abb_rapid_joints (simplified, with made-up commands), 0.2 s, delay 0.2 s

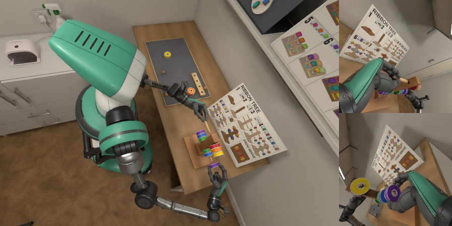R joints 12 44 24 71 125 -87 15, 466 -419 926, -4 100 7, 98 5 -19, 46, tips 15 15 124, 24 76 125, 6 77 125, -10 43 56, -22 42 51. L joints 40 10 -46 119 23 -49 108, 461 -181 1036, -1 -100 -6, -98 0 21, 0, tips 17 -41 123, 24 -54 125, 5 -55 124, -10 -43 56, -22 -42 51. Torso joints 202. Base. Camera 100 -411 1783, 24 37 -90, 95 -30 13
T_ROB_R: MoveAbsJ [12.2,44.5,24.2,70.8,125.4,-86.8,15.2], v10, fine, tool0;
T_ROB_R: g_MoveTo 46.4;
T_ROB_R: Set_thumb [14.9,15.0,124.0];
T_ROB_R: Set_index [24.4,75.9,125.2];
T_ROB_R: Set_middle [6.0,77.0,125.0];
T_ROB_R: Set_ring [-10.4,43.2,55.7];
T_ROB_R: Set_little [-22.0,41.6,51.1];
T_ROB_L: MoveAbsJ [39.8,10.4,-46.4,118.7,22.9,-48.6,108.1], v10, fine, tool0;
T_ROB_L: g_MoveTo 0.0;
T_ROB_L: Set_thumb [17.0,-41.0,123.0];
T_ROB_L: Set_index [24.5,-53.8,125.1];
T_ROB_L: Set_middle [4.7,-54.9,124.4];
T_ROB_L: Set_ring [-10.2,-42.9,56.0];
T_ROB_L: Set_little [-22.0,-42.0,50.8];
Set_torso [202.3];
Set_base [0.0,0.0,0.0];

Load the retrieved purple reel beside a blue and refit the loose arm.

T_ROB_R: MoveAbsJ [12.2,44.5,24.2,70.7,125.4,-86.9,15.1], v10, fine, tool0;
T_ROB_R: g_MoveTo 31.9;
T_ROB_R: Set_thumb [15.9,28.6,122.2];
T_ROB_R: Set_index [22.8,69.6,124.3];
T_ROB_R: Set_middle [5.9,69.5,123.2];
T_ROB_R: Set_ring [-10.7,43.6,55.5];
T_ROB_R: Set_little [-21.2,40.7,51.8];
T_ROB_L: MoveAbsJ [41.8,11.0,-48.9,117.8,21.3,-47.5,111.4], v50, fine, tool0;
T_ROB_L: Set_thumb [17.5,-56.5,116.6];
T_ROB_L: Set_index [21.9,-45.3,121.8];
T_ROB_L: Set_middle [5.2,-46.9,120.5];
T_ROB_L: Set_ring [-10.6,-42.4,55.6];
T_ROB_L: Set_little [-21.6,-41.8,51.0];
